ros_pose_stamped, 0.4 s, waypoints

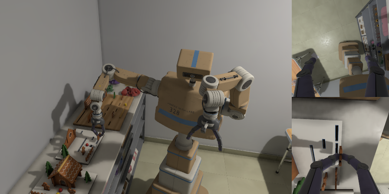R 305 -518 72, 6 4 -100, -29 96 2, 1, tips 0 -9 146, 0 9 146. L 400 188 400, 0 0 -100, 0 -100 0, 126, tips 0 75 146, 0 -74 147. Base. Camera 1212 296 1094, -76 -39 -51, -47 88 3
right_pose: {position: {x: 0.3051, y: -0.5178, z: 0.0719}, orientation: {x: -0.147, y: 0.988, z: 0.017, w: 0.034}}
right_gripper: {position: 0.0012}
right_thumb: {thumb_x: 0.0000, thumb_y: -0.0090, thumb_z: 0.1457}
right_index: {index_x: 0.0000, index_y: 0.0088, index_z: 0.1464}
left_pose: {position: {x: 0.3995, y: 0.1878, z: 0.4001}, orientation: {x: -1.000, y: 0.000, z: 0.001, w: 0.001}}
left_gripper: {position: 0.1261}
left_thumb: {thumb_x: 0.0000, thumb_y: 0.0746, thumb_z: 0.1460}
left_index: {index_x: 0.0000, index_y: -0.0741, index_z: 0.1465}
base: {forward: 0.0000, left: 0.0000, turn_left: 0.000}

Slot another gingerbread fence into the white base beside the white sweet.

right_pose: {position: {x: 0.3089, y: -0.5175, z: 0.0601}, orientation: {x: -0.147, y: 0.988, z: 0.017, w: 0.039}}
right_gripper: {position: 0.0000}
right_thumb: {thumb_x: 0.0000, thumb_y: 0.0010, thumb_z: 0.1410}
right_index: {index_x: 0.0000, index_y: -0.0068, index_z: 0.1388}
left_pose: {position: {x: 0.3983, y: 0.1871, z: 0.4005}, orientation: {x: -1.000, y: 0.000, z: 0.001, w: 0.001}}
